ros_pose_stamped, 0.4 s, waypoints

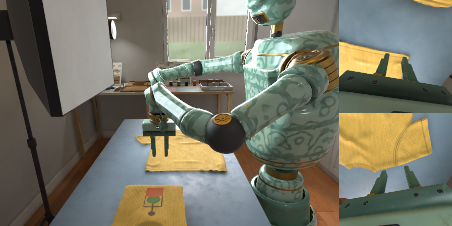R 550 -240 100, 0 0 -100, 93 37 -1, 44. L 513 146 94, 0 -1 -100, 100 1 0, 32. Base. Camera 448 844 461, 4 -95 -30, -100 -3 -2
right_pose: {position: {x: 0.5496, y: -0.2398, z: 0.1003}, orientation: {x: -0.560, y: -0.829, z: 0.003, w: 0.000}}
right_gripper: {position: 0.0442}
left_pose: {position: {x: 0.5126, y: 0.1462, z: 0.0941}, orientation: {x: 0.703, y: 0.711, z: 0.000, w: 0.003}}
left_gripper: {position: 0.0319}
base: {forward: 0.0000, left: 0.0000, turn_left: 0.000}

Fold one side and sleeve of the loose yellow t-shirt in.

right_pose: {position: {x: 0.5491, y: -0.2394, z: 0.1007}, orientation: {x: -0.560, y: -0.829, z: 0.003, w: 0.000}}
left_pose: {position: {x: 0.5120, y: 0.1464, z: 0.0945}, orientation: {x: 0.703, y: 0.711, z: 0.000, w: 0.004}}
base: {forward: 0.0095, left: -0.0006, turn_left: 0.000}
